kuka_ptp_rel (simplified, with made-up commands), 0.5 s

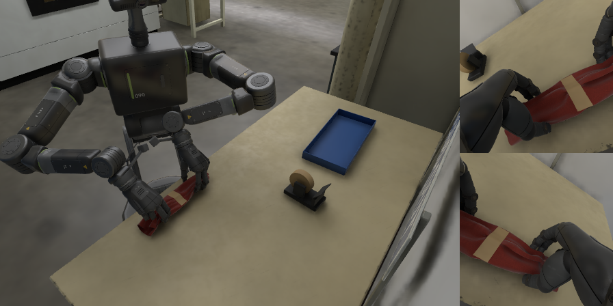R joints 69 41 -67 105 60 -59 33, 522 -80 836, -6 17 -98, 86 52 4, 41, tips 15 12 125, 25 69 126, 7 68 126, -10 43 56, -22 42 51. L joints 96 22 -105 121 47 -98 136, 444 50 835, 12 -13 -98, -86 -52 -4, 42, tips 15 -10 125, 22 -66 127, 3 -67 127, -10 -43 56, -22 -42 51. Torso joints 223. Base. Camera 1167 -101 1592, -71 28 -64, 36 93 0

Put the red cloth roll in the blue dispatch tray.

R: PTP_REL {A1 4.59, A2 -0.03, A3 2.11, A4 1.45, A5 4.02, A6 -4.93, A7 0.70}
R: GRIP(26.5)
L: PTP_REL {A1 5.08, A2 0.72, A3 4.22, A4 1.59, A5 6.63, A6 -2.15, A7 -1.99}
L: GRIP(26.9)
SET_torso({t1 -0.8})
